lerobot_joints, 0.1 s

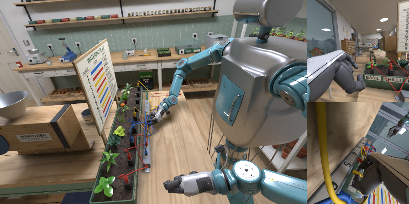R joints 60 41 -104 92 -67 -31 56, 548 -115 58, 96 2 -28, -1 100 2, 0, tips 16 35 106, 19 57 108, 6 45 63. L joints -28 69 -1 130 -28 -35 133, 443 334 171, 63 -43 -65, -76 -50 -41, 12, tips 17 -28 106, 17 -66 108, 6 -44 74. Torso joints 381. Base. Camera 474 597 652, 1 -84 -54, -100 3 -7
{"right_j1.pos": 60.1, "right_j2.pos": 41.0, "right_j3.pos": -103.7, "right_j4.pos": 92.4, "right_j5.pos": -67.1, "right_j6.pos": -30.6, "right_j7.pos": 56.2, "right_grip.pos": 0, "right_thumb_x.pos": 16.2, "right_thumb_y.pos": 35.3, "right_thumb_z.pos": 106.1, "right_index_x.pos": 18.6, "right_index_y.pos": 56.7, "right_index_z.pos": 108.3, "right_middle_x.pos": 6.4, "right_middle_y.pos": 44.5, "right_middle_z.pos": 63.3, "left_j1.pos": -28.0, "left_j2.pos": 69.5, "left_j3.pos": -0.9, "left_j4.pos": 129.6, "left_j5.pos": -28.1, "left_j6.pos": -34.6, "left_j7.pos": 133.0, "left_grip.pos": 12, "left_thumb_x.pos": 17.2, "left_thumb_y.pos": -27.9, "left_thumb_z.pos": 106.3, "left_index_x.pos": 17.4, "left_index_y.pos": -65.7, "left_index_z.pos": 107.7, "left_middle_x.pos": 6.0, "left_middle_y.pos": -43.9, "left_middle_z.pos": 73.9, "t1.pos": 381.3, "forward.pos": 0.0, "left.pos": 0.0, "turn_left.pos": 0.0}

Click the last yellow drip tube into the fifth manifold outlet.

{"right_j1.pos": 60.1, "right_j2.pos": 41.0, "right_j3.pos": -103.8, "right_j4.pos": 92.3, "right_j5.pos": -67.1, "right_j6.pos": -30.5, "right_j7.pos": 56.2, "right_grip.pos": 0, "right_thumb_x.pos": 16.0, "right_thumb_y.pos": 34.5, "right_thumb_z.pos": 106.0, "right_index_x.pos": 18.6, "right_index_y.pos": 57.3, "right_index_z.pos": 108.9, "right_middle_x.pos": 6.5, "right_middle_y.pos": 44.6, "right_middle_z.pos": 63.3, "left_j1.pos": -27.8, "left_j2.pos": 69.5, "left_j3.pos": -1.1, "left_j4.pos": 129.5, "left_j5.pos": -28.0, "left_j6.pos": -34.7, "left_j7.pos": 132.9, "left_grip.pos": 13, "left_thumb_x.pos": 16.8, "left_thumb_y.pos": -27.3, "left_thumb_z.pos": 106.4, "left_index_x.pos": 17.1, "left_index_y.pos": -65.7, "left_index_z.pos": 107.6, "left_middle_x.pos": 5.7, "left_middle_y.pos": -44.0, "left_middle_z.pos": 73.2, "t1.pos": 381.2, "forward.pos": 0.0, "left.pos": 0.0, "turn_left.pos": 0.0}
